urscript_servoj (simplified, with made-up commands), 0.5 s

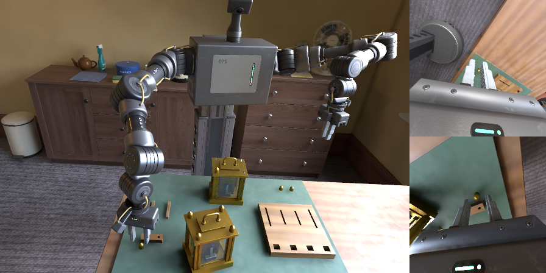R joints 91 31 -128 55 -58 21 -38, 627 -429 58, 0 0 -100, -38 -92 0, 34. L joints 124 54 -121 137 -74 11 89, 380 340 238, 0 0 -100, 99 17 0, 14. Torso joints 751. Base. Camera 1220 -406 765, -84 22 -50, 22 97 7
right: servoj([1.5851, 0.5473, -2.2378, 0.9531, -1.0139, 0.3740, -0.6692])
right: rq_move(177)
left: servoj([2.1614, 0.9374, -2.1142, 2.3914, -1.2888, 0.1938, 1.5599])
left: rq_move(222)
set_torso([0.751])
set_base([0.000, 0.000, 0.0000])

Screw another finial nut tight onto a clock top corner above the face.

right: servoj([1.5101, 0.5286, -2.1818, 0.8809, -1.0176, 0.3481, -0.7091])
right: rq_move(255)
left: servoj([2.1619, 0.9385, -2.1143, 2.3918, -1.2891, 0.1940, 1.5591])
set_base([0.000, 0.000, 0.0004])
